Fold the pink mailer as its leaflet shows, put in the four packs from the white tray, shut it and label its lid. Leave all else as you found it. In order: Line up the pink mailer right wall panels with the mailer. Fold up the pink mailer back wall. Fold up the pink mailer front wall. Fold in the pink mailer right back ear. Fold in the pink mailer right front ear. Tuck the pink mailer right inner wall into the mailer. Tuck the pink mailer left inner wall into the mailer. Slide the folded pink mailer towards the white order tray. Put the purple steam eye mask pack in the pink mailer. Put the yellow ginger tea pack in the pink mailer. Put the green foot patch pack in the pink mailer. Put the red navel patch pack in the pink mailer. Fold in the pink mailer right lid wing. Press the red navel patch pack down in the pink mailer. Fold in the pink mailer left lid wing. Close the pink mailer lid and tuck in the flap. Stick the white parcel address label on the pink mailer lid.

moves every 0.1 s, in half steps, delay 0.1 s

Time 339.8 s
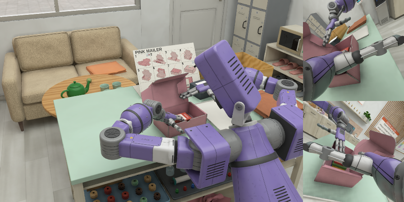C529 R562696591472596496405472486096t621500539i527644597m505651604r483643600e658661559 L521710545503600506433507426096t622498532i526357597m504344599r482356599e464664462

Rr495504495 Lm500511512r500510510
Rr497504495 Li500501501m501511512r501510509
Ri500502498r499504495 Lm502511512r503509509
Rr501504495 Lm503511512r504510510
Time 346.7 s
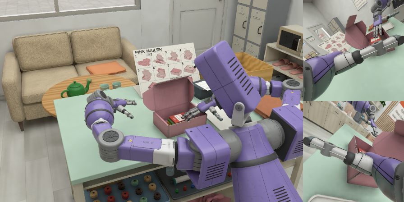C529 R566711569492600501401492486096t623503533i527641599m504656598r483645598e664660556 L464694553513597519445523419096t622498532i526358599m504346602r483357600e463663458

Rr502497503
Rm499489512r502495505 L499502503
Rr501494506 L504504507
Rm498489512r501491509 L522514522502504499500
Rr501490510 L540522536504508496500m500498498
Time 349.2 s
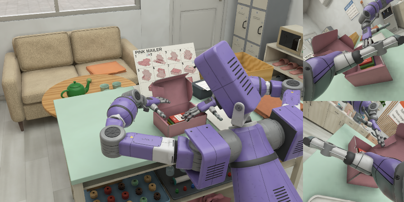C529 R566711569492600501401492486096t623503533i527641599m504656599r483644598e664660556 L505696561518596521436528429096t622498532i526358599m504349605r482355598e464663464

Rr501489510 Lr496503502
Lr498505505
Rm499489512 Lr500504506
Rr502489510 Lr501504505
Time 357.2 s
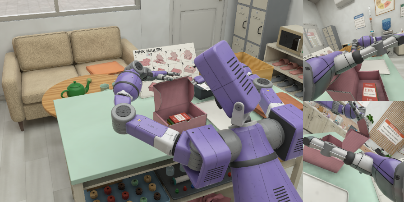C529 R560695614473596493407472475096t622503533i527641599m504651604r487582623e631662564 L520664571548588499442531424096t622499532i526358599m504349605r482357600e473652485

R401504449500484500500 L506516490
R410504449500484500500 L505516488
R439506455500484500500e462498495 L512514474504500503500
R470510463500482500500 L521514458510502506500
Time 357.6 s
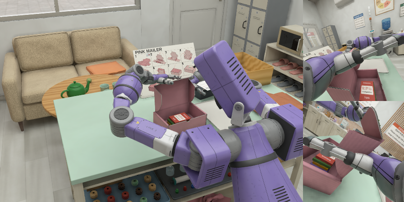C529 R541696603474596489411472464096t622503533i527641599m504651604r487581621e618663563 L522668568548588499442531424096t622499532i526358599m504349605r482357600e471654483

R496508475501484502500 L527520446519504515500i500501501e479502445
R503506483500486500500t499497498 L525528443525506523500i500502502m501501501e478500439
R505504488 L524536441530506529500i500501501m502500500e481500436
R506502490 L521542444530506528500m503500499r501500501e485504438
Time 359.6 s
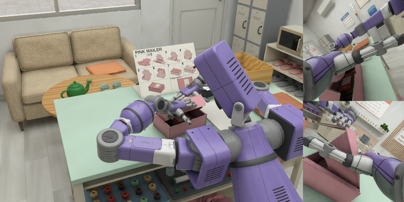C529 R543701590476596485417472452096t622501531i527641599m504651604r487581621e628666564 L536689538525594524432535436096t622499532i526359600m505350605r482352594e463660453

Ri501498502 L514522475m499499499r500502502
R500504500502500499500i500498502 L509534487r500504505
Ri499498502 L500540500r500506507
Ri497498502 L491538513498500501500r501508509
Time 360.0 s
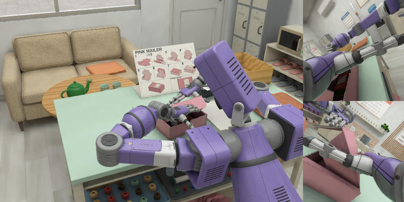C529 R543702590476596486417472452096t622501531i528641599m504651604r487581621e628666564 L538694534525594525433535435096t622499532i526359600m504350605r483354596e463661450

R500504500i496499501 L485536523r500507507e502502517
R500508500i499501499 L486532525r498507506
R500512500 L490530516r495506505
R500518500r501500501 L496528506r491504504
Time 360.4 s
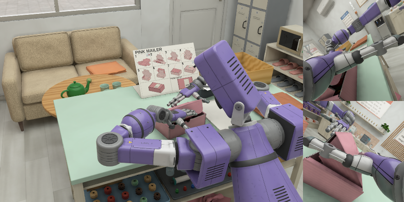C529 R543703590476596486417472452096t622501531i525640600m504651604r487581621e628666564 L536700538525594524432535435096t622499532i526359600m504350605r486359601e463662452

R500518500i502501499 L498526501r490502502
R500520500i502500500r502499501 L499524498r489500500
R500524500i503498502r503498500 L499524498r490499497
R500526500i502496505r503497499 L499522498r492498496
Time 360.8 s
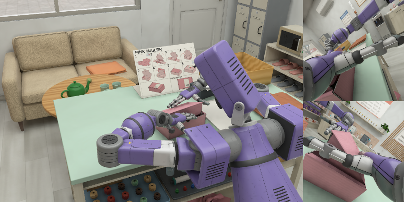C529 R543706590475596486417471452096t622501531i527644596m504651604r487582622e628668564 L536706538525594524432535436096t622499532i526359600m504350605r481358601e463664452

R499524498i501496505r502496499 L502518495r495498496
R499522498r501495498 L502510495r498498497
R500522496i498492509m501499501r500495499e502498499 Lr502499500
R500524496i496490511m501498502r499496499 Lr505502504
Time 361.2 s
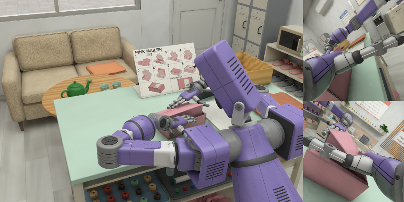C529 R543708590473595485417469453096t622501531i528646593m504652604r488580621e628670564 L537709537524594524432534435096t622499531i526359600m504350605r480356597e463665452

R502530495i495490511m501497503r499497501 Lr506504505
R503532496i495490511m502496504r499499502 Lr503504504
R501534497i495490511m503494506r500500502 Lr498501500
Ri496490511m504491509r502502502 L501498497r492498497
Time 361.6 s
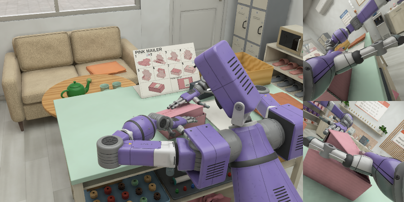C529 R543709590471594484418467453096t622501531i526647592m503653602r486579622e629671564 L537709537524594524432534435096t622499531i526359600m504350605r488360603e463665452

Ri497490511m506491510r503503501 L504500494r489495493
R501526497i498490511m507491510r505504499 L505494488r488492490
R501526497i499490511m507490510r505504498 L508484485r488493491
Ri498490511m507488511r505504497 L508478485r491497496
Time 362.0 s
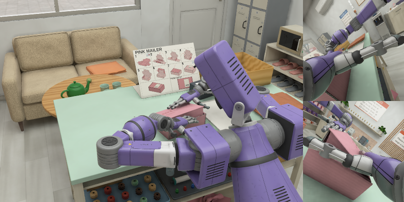C529 R543710590470594484418466454096t622501531i527648591m505655601r488581622e630672564 L538708534524594524432534435096t622499531i526359600m504350605r480355597e463665451

Ri497491511m506489512r503503497 L507482487r497501502
R500516496m503489511r501502498 L500488491r506504506
R499502498i495493509m501489512r499501500 L493492495r511506508
R497478499i494492509m497491510r497497503 L480490496498500501500r508503504
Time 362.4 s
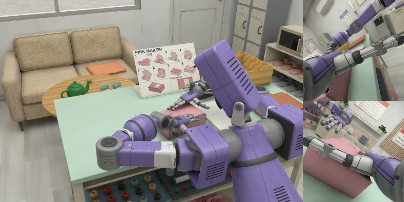C529 R543710590472594484418467454096t622501531i527645595m507655600r490583619e630672564 L539705532524594524432534435096t622499531i526359600m504350605r478356599e463664449

R496450504i495492509m495490511r496494503 L467486497496498504500r502500500
R500432509i497492508m493493506e487452500 L455480496494496505500
R509424513503504496500i502501499m496501498r500499500e500450500 L447476493494496505500
R534436514503510496500i504504496m501505495r502502500 L442474491492496506500
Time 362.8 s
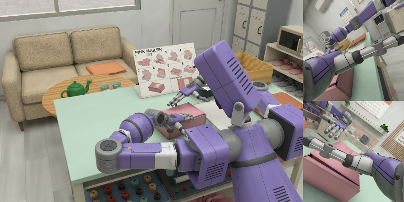C529 R543700591475596486417471452096t622501532i522635606m501644611r485577622e627666564 L531701531521595521433530432096t622499531i526359600m504350605r483357600e463664445

R568454520503518496500i504506494m503505495r502503499 L440474492492496506500
R589466522500524496500m503503497 L441474494493496508500
R595470524500528496500e596482485 L441474494493496508500
R591472521501526497500e588476480 L443476493492496506500
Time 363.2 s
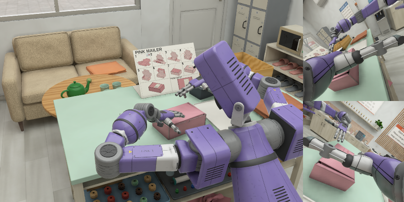C529 R557690595476597490410474464096t622501532i526641600m504650605r488580621e640660563 L519696529516597517433524429096t622499531i526359600m504350605r483357600e464663439

R593472520501526497500e586478475 L447478493494496505500
R579476519500522496500e566488476 L462484495496498504500
R558484513500516496500 L474490497496498504500
R530490507499508498500 L485494501
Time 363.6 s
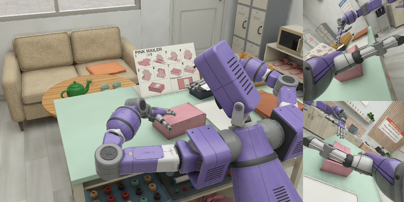C529 R575685600477597495405477481096t622501532i526641600m504651605r488581621e657656559 L509692527513598514434519427096t622499531i526359600m504350605r483357600e464663436

hold
R503498501
hold
hold
B499498501
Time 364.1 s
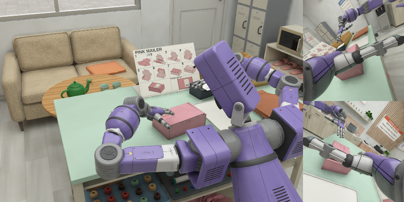C529 R578684600478597495404477483096t622501532i526641600m504651605r488581621e660656558 L507691528512598513434517427096t622499531i526359600m504350605r483357600e464662436

B494493505
L502500499 B487486511
B481479516
B476473520
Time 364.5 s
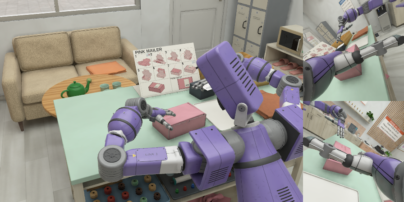C529 R579684599478597495405477481096t622501532i526641600m504651605r488581621e662656557 L510691524512598513436517425096t622499531i526359600m504350605r483357600e468662433

B473468524
B471466526
B470465526
B471467524
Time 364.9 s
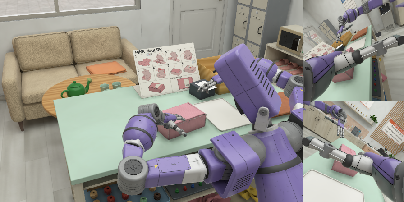C529 R585684591478597493406477474096t622501532i526641600m504651605r488581621e670656556 L522691512510598514441517421096t622499531i526359600m504350605r483357600e485663419

B473469523
B478474520
B483480516
B488486510
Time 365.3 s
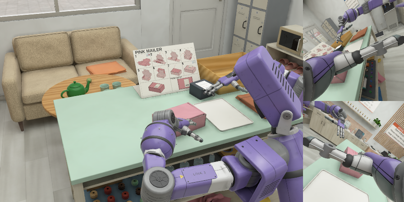C529 R592683585478597492408477468096t622501532i526641600m504651605r488581621e679656556 L534691502509598515446517417096t622499531i526359600m504350605r483357600e503663406

B494494504
hold
hold
hold
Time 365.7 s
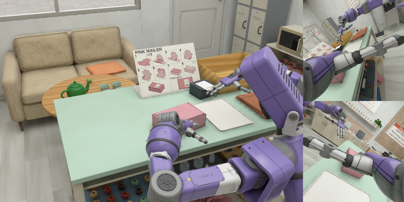C529 R593684584479597492408477467096t622501532i526641600m504651605r488581621e681656556 L536691501509598515447517417096t622499531i526359600m504350605r483357600e509663403

hold
hold
hold
R502500508502510504500t498495514i498488511m500482513r500498500
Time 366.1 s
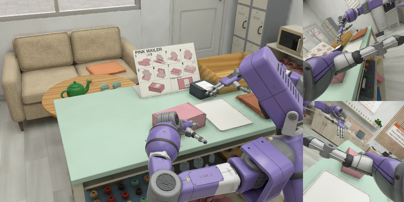C529 R593684584479597492408477467096t622501532i526641600m504651605r488581621e681656556 L536691501509598515447517417096t622499531i526359600m504350605r483357600e508663403

R507500519503522510500t483487545i495451526m500448520r500495500
R514498533506538517500t458485568i495449523m500447517
R518500545509550522500t430494570i497462512m500466506r500495500
R521500550510558524500t410512548i499482501m500488500
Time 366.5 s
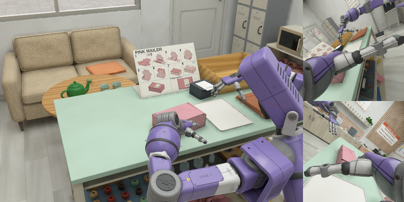C529 R594683590470595500406470485096t594486590i521594625m504600625r488576621e687657554 L536691501509598515447517417096t622499531i526359600m504350605r483357600e508663403

R519500551509560527500i500487500m500491500e566504471
R518498549509558527500t465511505i500488500m500488500e554494475
R517500547510556524500t491509500i500495500m500488500
R514500540508550521500t498511500i500495500m500488500
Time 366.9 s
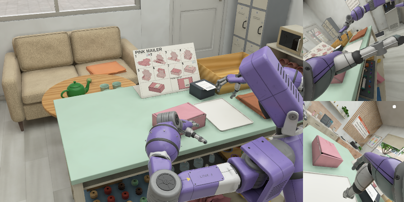C529 R598683601458588522414453522067t516500624i521577625m504586625r488574621e701658549 L536691501509598515447517417096t622499531i526359600m504350605r483357600e508662403

R509498531507540519500t499512500i500496500m500489500
R506500526506534517500t500512500m500495500
R507500528505534515500t500512500m500496500e505538502 Le500498500
R511500535506540517500t500505500i500496500e498558505
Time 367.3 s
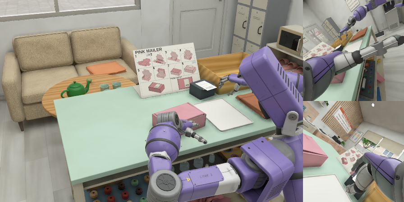C529 R600683608455581538430442542045t515514624i521573625m504575625r488574621e705657546 L536691501509598515447517417096t622499531i526359600m504350605r483357600e508662403

R513500543508548521500t499500500i501500500m500499500e491560509
R506506548511546521500t500503500i500501500m500499500
R496516554511540521500t501512498i500496499m500497499
R481538561511526517500t500501500i500501500m500499500
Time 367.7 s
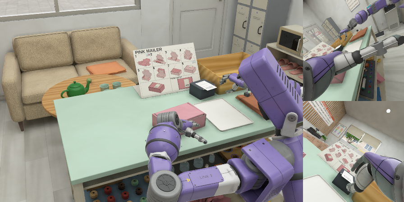C529 R601684618459572555454431556039t515519624i521572625m504573625r488574621e703668548 L536691501509598515447517417096t622499531i526359600m504350605r483357600e508663403

R468556565513512512500t500499500m500501500
R469556554510504506500
R476542537506502504500
R488522520
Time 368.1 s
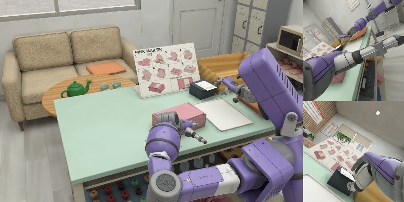C529 R596693630459565563465424555037t515521624i521573625m504573625r488574621e693679552 L536691501509599515447517417096t622499531i526359600m504350605r483357600e508663403

R495510507
hold
hold
R494504510
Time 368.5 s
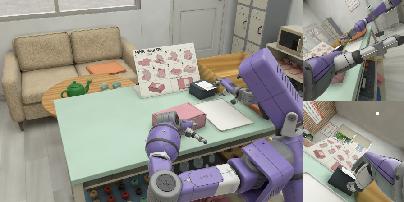C529 R595695631459565564465424555037t515520624i521573625m504573625r488574621e690681553 L536691501509598515447517417096t622499531i526359600m504350605r483357600e508663403

R488508521
R483510533
R480508537
R480504535
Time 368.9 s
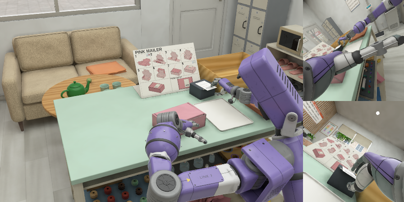C529 R592697636459565564465424555037t515520624i521573625m504573625r488574621e686682554 L536691501509598515447517417096t622499531i526359600m504350605r483357600e508663403

R482502531
R487500522
R489500514
R496498506
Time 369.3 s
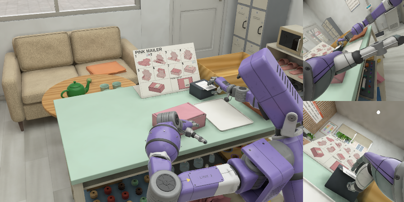C529 R588697642459565564465424555037t515520624i521573625m504573625r488574621e679683555 L536691501509598515447517417096t622499531i526359600m504350605r483357600e508663403

hold
hold
R500502500
Rt500502500i500498500m500498500r500498500
Rt500505500i500496500m500495500r500496500
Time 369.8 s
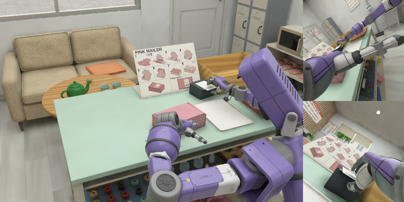C529 R588697643459565564465424554037t515520624i521573625m504573625r488574621e678683556 L536691501509598515447517417096t622499531i526359600m504350605r483357600e508663403

Ri500496500r500496500
Rt500504500i500496500m500495500r500496500
Rt500504500i500496500m500495500r500496500
Ri500496500m500495500r500496500
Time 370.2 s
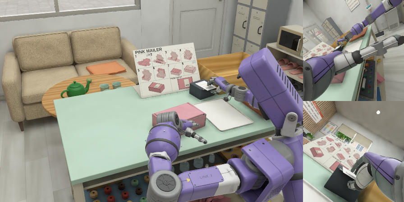C529 R588697643459565564465424554028t515525624i521568625m504568625r488569621e678683556 L536691501509598515447517417096t622499531i526359600m504350605r483357600e508663403

Rt500504500i500496500m500495500r500496500
Rt500504500i500496500m500495500r500496500
Rt500504500i500495500m500495500r500496500
Rt500504500i500495500m500495500r500496500
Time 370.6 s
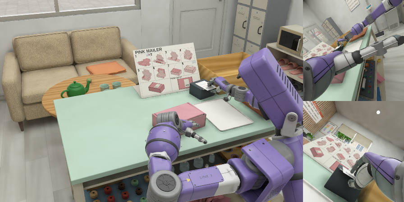C529 R588697643459565564465424554018t515530624i521563625m504562625r488564621e678683556 L536691501509598515447517417096t622499531i526359600m504350605r483357600e508663403

Rt500504500i500495500m500495500r500496500
Rt500504500i500495500m500495500r500496500
Rt500504500i500495500m500499500r500496500
Rt500505500i500495500m500500499r500496500
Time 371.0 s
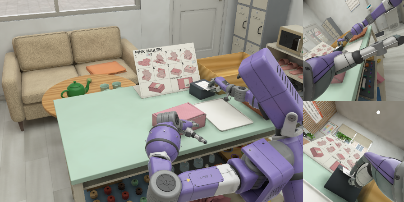C529 R588697643459565564465424554008t515533624i521557625m504557626r488559621e678683556 L536691501509598515447517417096t622499531i526359600m504350605r483357600e508663403

Rt500501500i500496500r500495500
Rt500505498i499497498m500497499r500493500
Rt501509497i499495497m500496499
Rt501512496i499494497m500495499
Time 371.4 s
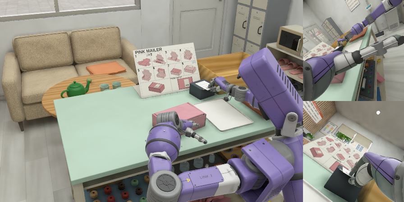C529 R588697642459564564465424554006t515534625i521555626m504556625r488553622e678683556 L536691501509598515447517417096t622499531i526359600m504350605r483357600e508663403

R499504503500500500500t501507498i500497499m500497499r500498499
Rt501504499r500497499
Rt500504499i500496499m500497499
Rt501506498r501497499
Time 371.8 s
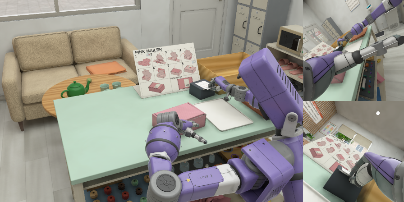C529 R588697643459564565465423554001t515538623i521554625m504555625r487552622e678683556 L536691501509598515447517417096t622499531i526359600m504350605r483357600e508663403

Rt501508497i500495498m500496498r501496498
Rt501509497i500495498
Rt500508498m500495498
hold
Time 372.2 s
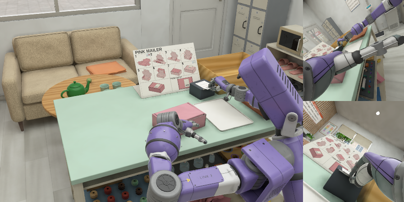C529 R588696643459564565465423554000t515538623i521553625m504555625r487552622e678683556 L536691501509598515447517417096t622499531i526359600m504350605r483357600e508663403

hold
hold
hold
hold
R500506500
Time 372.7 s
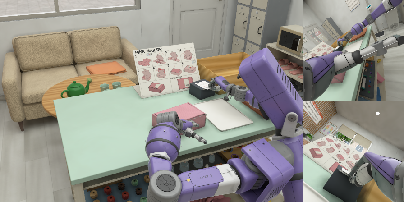C529 R588696643458564565465423554000t515538624i521553625m503554625r487551622e678683556 L536691501509598515447517417096t622499531i526359600m504350605r483357600e508663403

R500500500
R501490502
R499474503
R497462504e500468504
